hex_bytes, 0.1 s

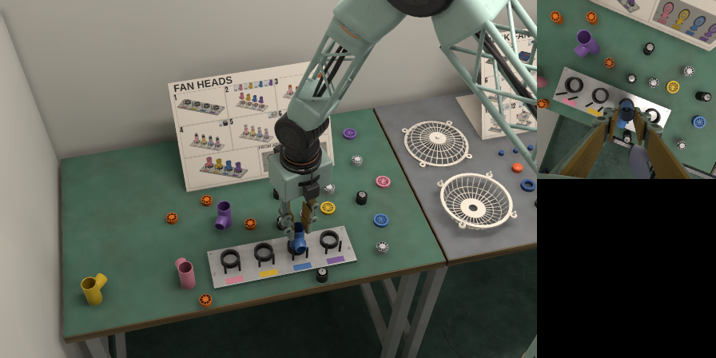R 56 1242 934, 0 100 0, 89 0 45, 34. Base. Camera 2144, -1 75 66, 100 1 0

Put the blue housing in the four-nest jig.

7FE800819800800800D85800800800
